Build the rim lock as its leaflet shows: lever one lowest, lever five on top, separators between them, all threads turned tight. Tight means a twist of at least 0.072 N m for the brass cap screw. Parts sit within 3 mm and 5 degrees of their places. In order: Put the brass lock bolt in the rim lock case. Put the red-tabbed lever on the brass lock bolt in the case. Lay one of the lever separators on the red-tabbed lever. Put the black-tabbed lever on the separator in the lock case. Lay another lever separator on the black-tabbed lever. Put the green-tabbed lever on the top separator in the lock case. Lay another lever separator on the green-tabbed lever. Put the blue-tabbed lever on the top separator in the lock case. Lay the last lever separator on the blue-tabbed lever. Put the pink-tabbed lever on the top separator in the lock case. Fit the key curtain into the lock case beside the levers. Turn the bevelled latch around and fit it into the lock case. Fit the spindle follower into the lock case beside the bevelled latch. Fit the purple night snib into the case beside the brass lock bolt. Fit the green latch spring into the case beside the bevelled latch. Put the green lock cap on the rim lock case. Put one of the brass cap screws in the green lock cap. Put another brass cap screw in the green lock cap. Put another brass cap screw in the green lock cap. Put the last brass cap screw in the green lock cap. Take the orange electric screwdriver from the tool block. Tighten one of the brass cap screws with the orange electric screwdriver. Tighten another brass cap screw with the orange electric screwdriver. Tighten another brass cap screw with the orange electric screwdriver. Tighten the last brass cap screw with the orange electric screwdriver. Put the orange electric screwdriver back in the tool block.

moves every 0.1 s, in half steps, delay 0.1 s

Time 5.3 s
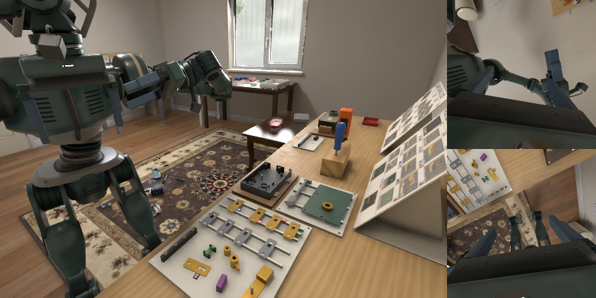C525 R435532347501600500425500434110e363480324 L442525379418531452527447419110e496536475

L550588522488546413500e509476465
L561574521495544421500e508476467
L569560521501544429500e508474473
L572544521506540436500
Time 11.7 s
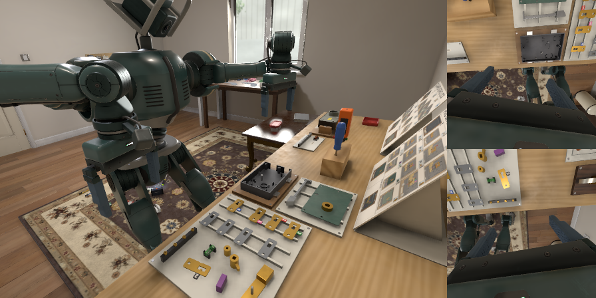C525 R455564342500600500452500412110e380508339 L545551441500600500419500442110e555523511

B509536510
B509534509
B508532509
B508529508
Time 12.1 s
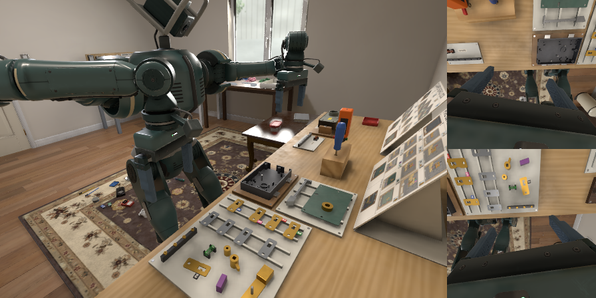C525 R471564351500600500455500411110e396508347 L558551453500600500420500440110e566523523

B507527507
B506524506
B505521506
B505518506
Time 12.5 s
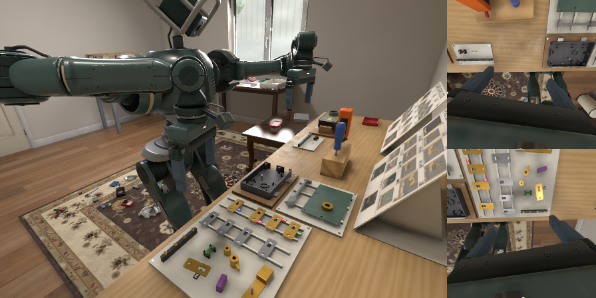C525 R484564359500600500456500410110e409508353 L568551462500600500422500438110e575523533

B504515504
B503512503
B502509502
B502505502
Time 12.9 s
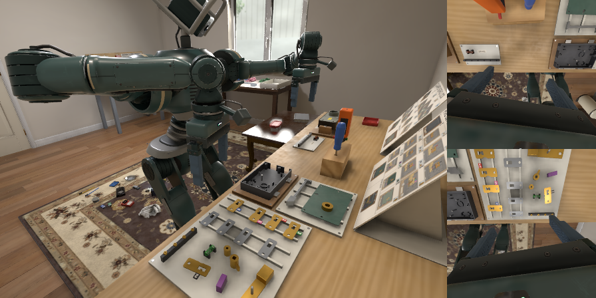C525 R491564363500600500458500409110e416508356 L574551468500600500422500437110e580523538

hold
hold
hold
hold
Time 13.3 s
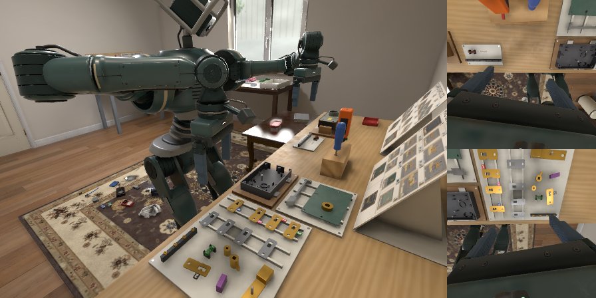C525 R492564364500600500458500409110e417508357 L575551469500600500423500437110e581523539

hold
hold
R514524475500534500460
R528550450500570500460
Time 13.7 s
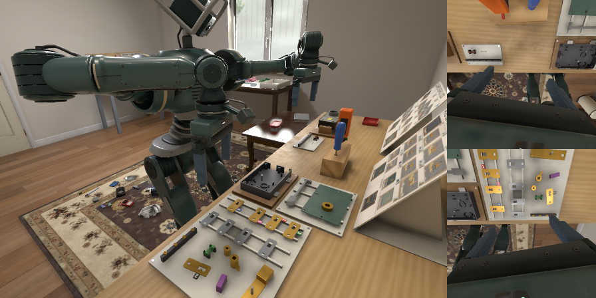C525 R492564364500600500456500410110e417508357 L575551469500600500423500437110e581523539

R535562435500586500460
R535560435500586500460e541504493
R534560437500586500460
R535560438498586499460
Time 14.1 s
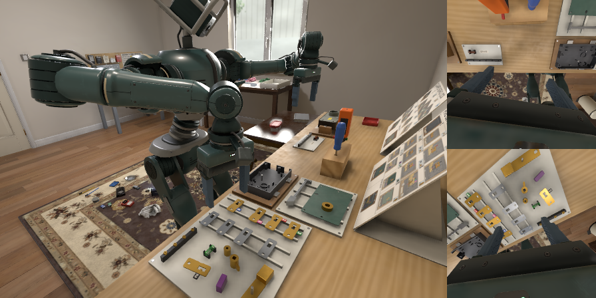C525 R499577351499600501413500451075e424510355 L575551469500600500423500437110e581523539

R534562437497588500461
R534560437497588500500
R535560438498586499500
R535558438498584499500e561520500
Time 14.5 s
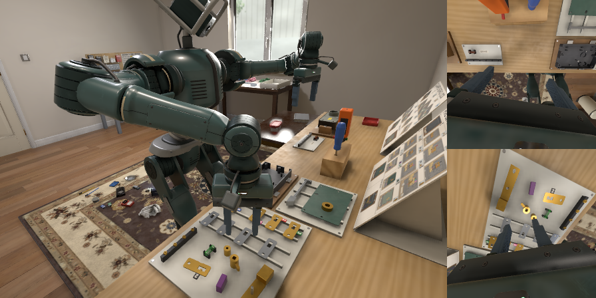C525 R506590338499600500401499513039e435513354 L575551469500600500423500437110e581523539

R530550447500572500500
R524540457498558499500
R515528471498540499500
R510518479498526499500
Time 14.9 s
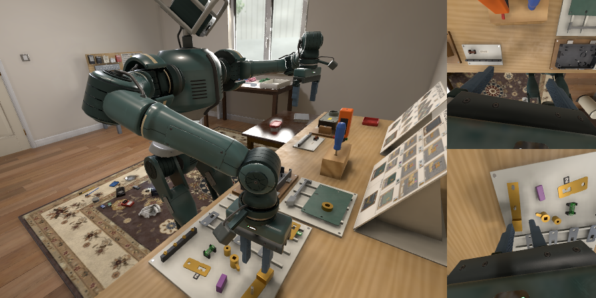C525 R512600327500600500418499557031e446518354 L575551469500600500423500437110e581523539

R508510488498516499500
R504506495500508500500
hold
hold
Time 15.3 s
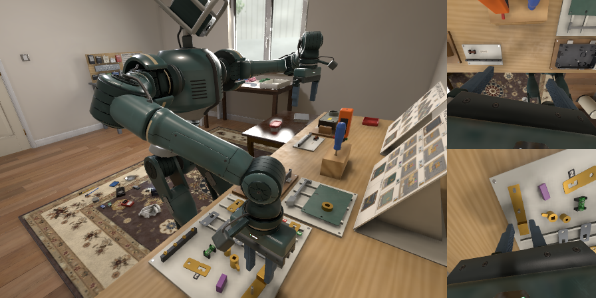C525 R513602325500600500424500566031e449520355 L575551469500600500423500437110e581523539

hold
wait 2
R498518499
R498534499
R500542500
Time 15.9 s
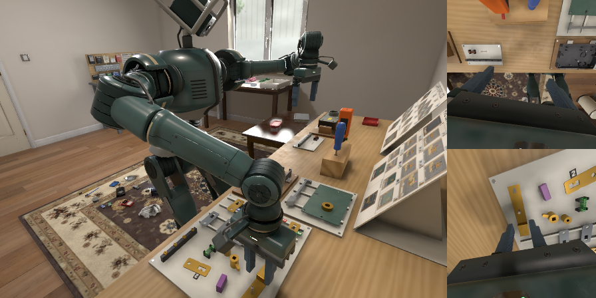C525 R513604325500600500424500565031e450520355 L575551469500600500423500437110e581523539

R500536500
R500526500
R500512500
hold
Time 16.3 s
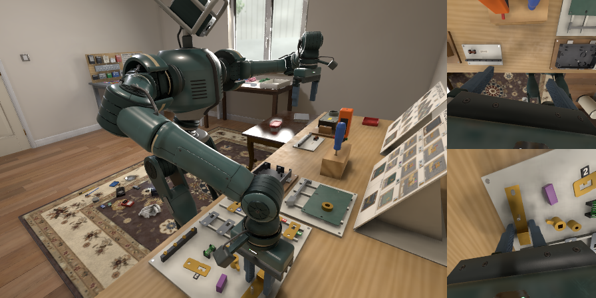C525 R513610325500600500424500565031e451524355 L575551469500600500423500437110e581523539

hold
hold
R500500500500502500468
hold
hold
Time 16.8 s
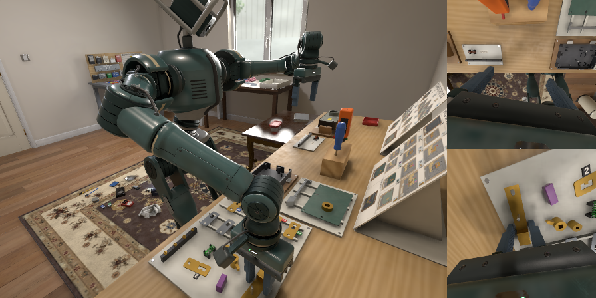C525 R513611325500600500425500566025e451525355 L575551469500600500423500437110e581523539

hold
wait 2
R500490500
R500478500
R500464500
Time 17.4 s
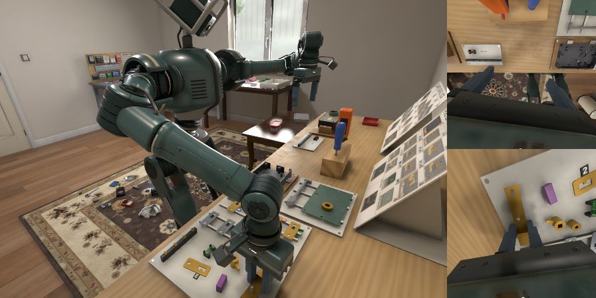C525 R513610325500600500425500566024e451524355 L575551469500600500423500437110e581523539

R500456506
R508450533
R517452568500498500500
R522468593e496468502
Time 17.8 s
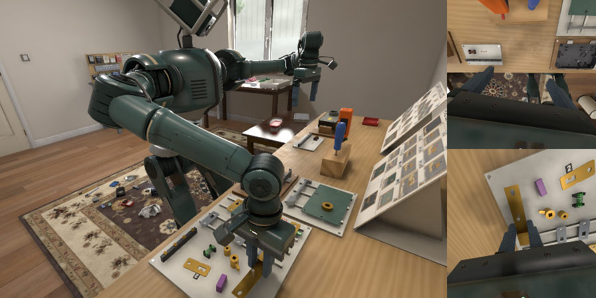C525 R514600330500600500425500566024e448520354 L575551469500600500423500437110e581523539

R523488602500498500500e507474504
R523498608
R523500608502498501500
R524498606
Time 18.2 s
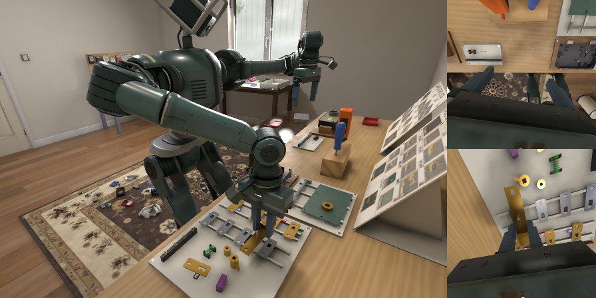C525 R519598352500600500424500565024e449514355 L575551469500600500423500437110e581523539

R524500606500498500500
R526500605500498500500
R524500606500496500500e551486518
R524498606
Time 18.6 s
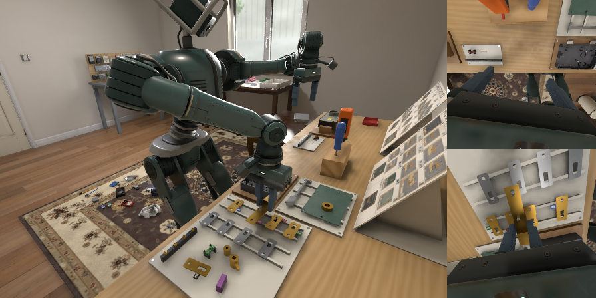C525 R525598374500600500423500564024e456512357 L575551469500600500423500437110e581523539

R523498605
R524498603502498501500
R526500605
R524500606500498500500
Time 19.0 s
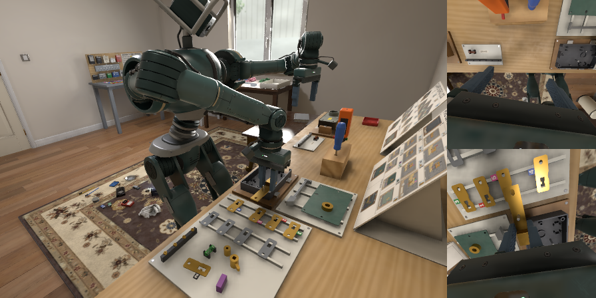C525 R530598396499600500422500562024e469511362 L575551469500600500423500437110e581523539

R524500606e567494545
R524500606501498498500
R524498600
R520502587500498500500
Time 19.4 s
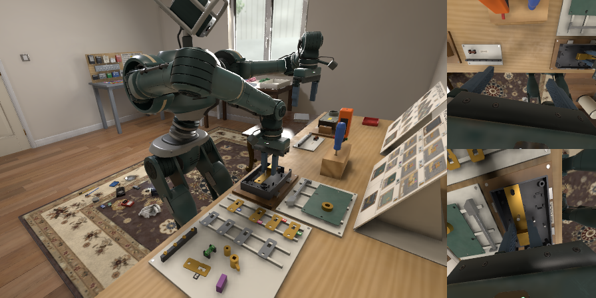C525 R535598419500600500421500561024e483510371 L575551469500600500423500437110e581523539

R516506570500498500500
R512508550
R506508532
R504504517
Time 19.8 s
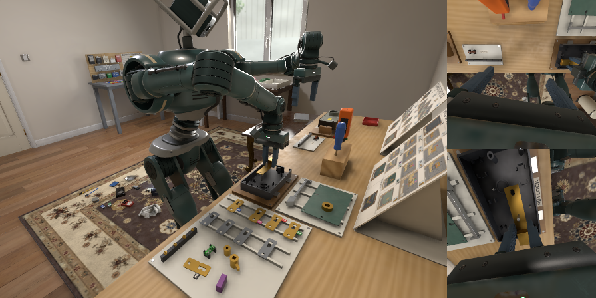C525 R538599432500600500420500561024e493512380 L575551469500600500423500437110e581523539

R503502508
hold
hold
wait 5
R502500501
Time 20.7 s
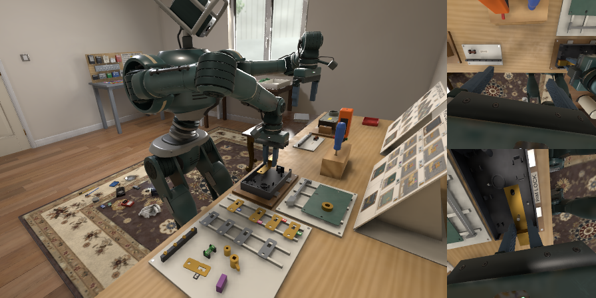C525 R539600434500600500420500561024e494513382 L575551469500600500423500437110e581523539

R503504503
R505506504500498497500
R504508501
R500510500500500500500
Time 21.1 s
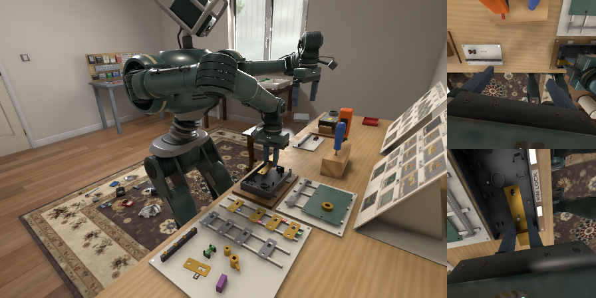C525 R539601434501600500420501560024e495513382 L575551469500600500423500437110e581523539

R500512500
R500510500
R500510500
R500510500
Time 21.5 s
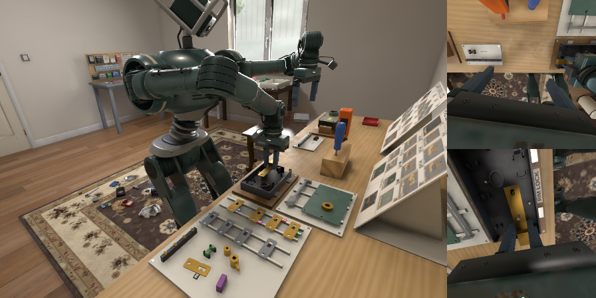C525 R539603434500600500420500560024e495515383 L575551469500600500423500437110e581523539

R500510500
R500508500
R500510500
R500510500
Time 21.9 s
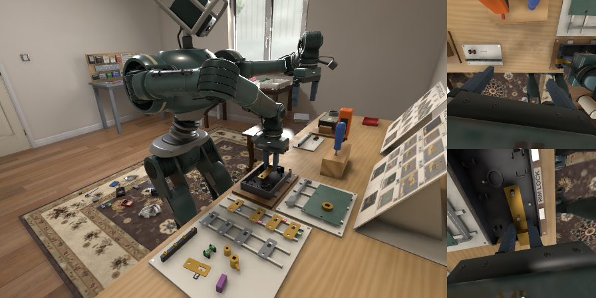C525 R539605434500600500420500560024e496516383 L575551469500600500423500437110e581523539

R500510500
R500510500
R500510500
R500508500
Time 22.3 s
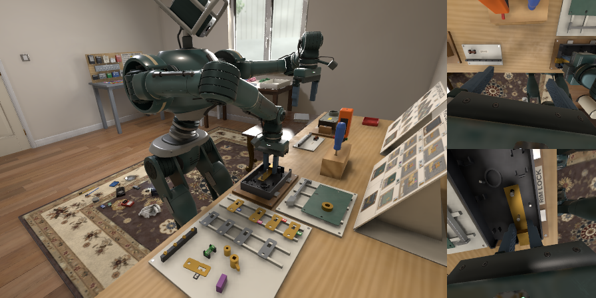C525 R539608434500600500420500560024e496518383 L575551469500600500423500437110e581523539

hold
hold
R500502500500500500510
R500502500500500500505
